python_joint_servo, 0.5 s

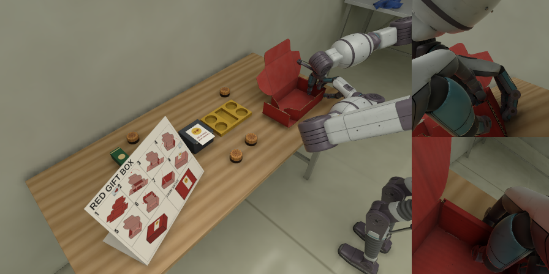R joints 83 30 -87 98 48 -110 156, 663 -114 802, 6 10 -99, 5 -99 -10, 6, tips 22 46 151, 30 72 153, 6 73 153. L joints 73 25 -105 115 -38 -92 105, 590 -99 851, 71 -13 -69, -69 2 -72, 30, tips 21 -33 153, 29 -83 155, 6 -84 154. Torso joints 497. Base. Camera 188 1099 1697, 52 -46 -72, -69 -72 -4
right.servo_j([1.442, 0.521, -1.515, 1.710, 0.842, -1.919, 2.715])
right.gripper.move(0.006)
right.move_thumb(0.022, 0.046, 0.151)
right.move_index(0.030, 0.072, 0.153)
right.move_middle(0.006, 0.073, 0.153)
left.servo_j([1.267, 0.433, -1.834, 2.013, -0.664, -1.602, 1.824])
left.gripper.move(0.030)
left.move_thumb(0.021, -0.033, 0.153)
left.move_index(0.029, -0.083, 0.155)
left.move_middle(0.006, -0.084, 0.154)
torso.move(0.497)
base.move(0.000, 0.000, 0.000)

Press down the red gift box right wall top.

right.servo_j([1.442, 0.521, -1.517, 1.704, 0.840, -1.913, 2.710])
right.gripper.move(0.000)
right.move_thumb(0.022, 0.052, 0.150)
right.move_index(0.030, 0.067, 0.152)
right.move_middle(0.006, 0.073, 0.152)
left.servo_j([1.248, 0.428, -1.837, 1.977, -0.679, -1.583, 1.843])
left.move_index(0.030, -0.082, 0.154)
left.move_middle(0.006, -0.083, 0.154)
